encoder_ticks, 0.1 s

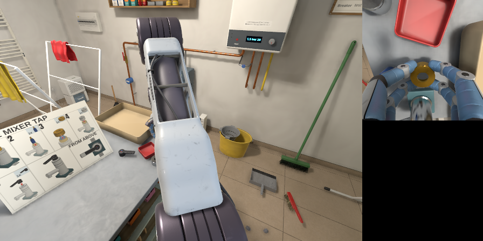R joints 49 51 91 1 39 -45, 628 -464 49, 0 1 -100, 100 -8 0, 18, tips 19 -16 145, 18 18 146, -18 17 145, -18 -16 146. Torso joints 513. Camera 194 112 643, 38 -73 -57, -89 -46 0
2607,2625,3083,2057,2489,1534,18,19,-16,145,18,18,146,-18,17,145,-18,-16,146,513

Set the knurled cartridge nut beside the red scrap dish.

2604,2651,3085,2057,2459,1637,3,17,10,131,21,-21,123,-15,-21,123,-15,21,123,513
